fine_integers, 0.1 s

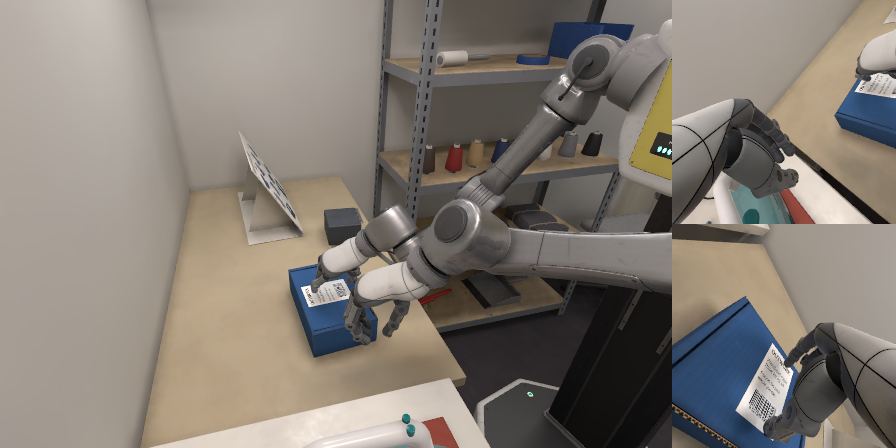R 623 -399 103, -5 -42 -90, 99 -16 2, 49, tips 11 6 134, 17 96 135, 7 47 80, -11 43 71. L 677 -130 234, 0 0 -100, -81 59 0, 17, tips 16 -34 134, 25 -67 135, 7 -67 135, -11 -67 131. Base. Camera 942 231 700, -40 -76 -51, -89 46 0
62336,-39907,10333,21355,18160,-4551,4936,1127,608,13422,1671,9600,13509,671,4727,7998,-1108,4349,7136,67734,-13046,23364,-14258,27994,16,1662,1585,-3425,13432,2480,-6707,13538,652,-6708,13507,-1143,-6727,13115,0,0,0

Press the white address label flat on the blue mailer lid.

61199,-40674,9710,21512,18529,-5096,4984,1101,565,13363,1666,9608,13509,672,4717,7959,-1106,4351,7102,67678,-13062,23389,-14252,27991,19,1644,1574,-3450,13426,2494,-6757,13538,651,-6763,13466,-1212,-6787,13115,-7,1,-4
